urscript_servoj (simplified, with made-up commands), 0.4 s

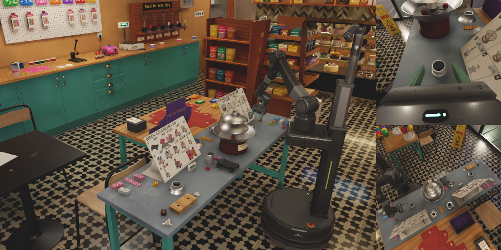R joints 44 58 89 52 72 31, 420 -170 118, 29 77 -57, 94 -35 0, 70. Torso joints 531. Base. Camera 262 2199 1093, 26 -87 -41, -96 -29 0
servoj([0.7669, 1.0066, 1.5573, 0.9074, 1.2641, 0.5468])
rq_move(92)
set_torso([0.531])
set_base([0.000, 0.000, 0.0000])

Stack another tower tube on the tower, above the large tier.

servoj([0.7224, 1.0650, 1.5676, 0.9599, 1.2053, 0.5030])
set_base([0.000, 0.000, 0.0001])
